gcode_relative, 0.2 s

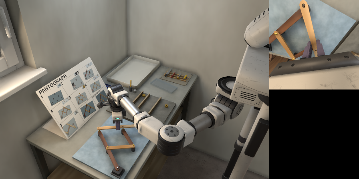R 713 182 74, 0 1 -100, 57 -82 0, 17. Camera 227 890 928, 39 -71 -59, -87 -48 1

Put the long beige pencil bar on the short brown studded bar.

G91 G1 X-0.2 Y-0.2 Z-1.3 A-0.1 B0.1 C0.1 S8.9
